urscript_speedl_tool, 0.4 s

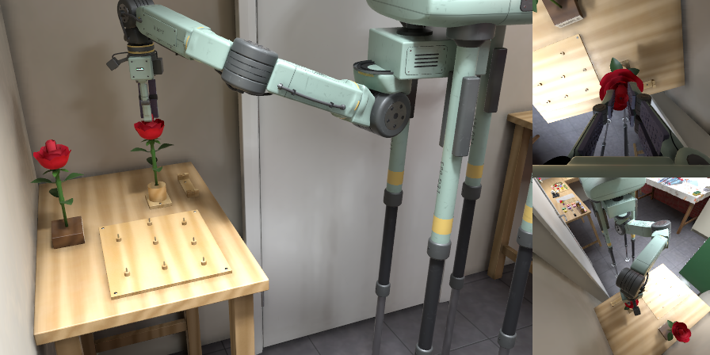R -303 392 1283, 0 100 1, -5 0 100, 20. Base. Camera 635, -1 41 91, 100 1 0

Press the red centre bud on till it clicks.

speedl(in_tool([0.001, -0.001, -0.011, 0.00, 0.00, 0.00]), a=5)
rq_move(255)
set_base([0.000, 0.000, 0.000])
